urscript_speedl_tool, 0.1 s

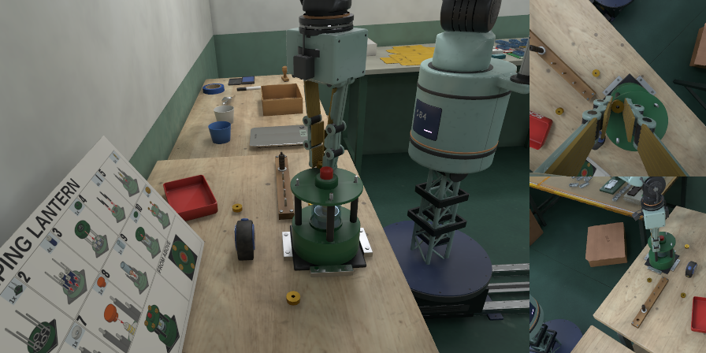R 95 345 672, 0 100 0, 61 0 -79, 23. Base. Camera 525, -3 49 87, 100 6 0

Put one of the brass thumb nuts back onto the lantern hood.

speedl(in_tool([0.000, 0.000, 0.000, 0.01, 0.00, 0.74]), a=5)
rq_move(225)
set_base([0.000, 0.000, 0.00])
